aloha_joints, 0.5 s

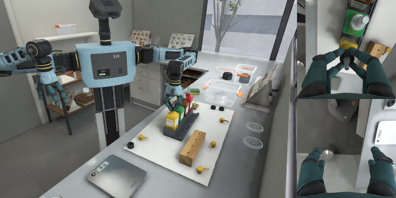R joints 101 93 -72 142 113 -108 18, 280 -301 303, 0 0 -100, 83 56 0, 112, tips 19 -66 131, 19 66 131, -19 66 131, -19 -66 131. L joints 82 76 -82 129 -92 91 102, 372 268 185, 0 0 -100, 65 76 0, 7, tips 21 11 128, 19 -12 129, -19 -9 129, -19 12 129. Torso joints 821. Base. Camera 1114 -191 667, -82 35 -45, 39 92 0
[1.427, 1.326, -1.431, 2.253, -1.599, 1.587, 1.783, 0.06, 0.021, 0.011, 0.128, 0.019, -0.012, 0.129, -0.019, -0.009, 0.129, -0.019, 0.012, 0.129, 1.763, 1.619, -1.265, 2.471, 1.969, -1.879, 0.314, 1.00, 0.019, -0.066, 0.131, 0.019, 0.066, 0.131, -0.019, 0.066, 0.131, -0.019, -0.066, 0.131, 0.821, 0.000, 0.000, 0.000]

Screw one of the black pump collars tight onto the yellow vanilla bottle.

[1.388, 1.332, -1.396, 2.260, -1.608, 1.592, 0.598, 0.00, 0.019, -0.011, 0.115, 0.019, 0.025, 0.102, -0.019, 0.024, 0.103, -0.019, -0.025, 0.102, 1.763, 1.618, -1.265, 2.470, 1.969, -1.879, 0.315, 1.00, 0.019, -0.066, 0.131, 0.019, 0.066, 0.131, -0.019, 0.066, 0.131, -0.019, -0.066, 0.131, 0.821, 0.000, 0.000, 0.000]
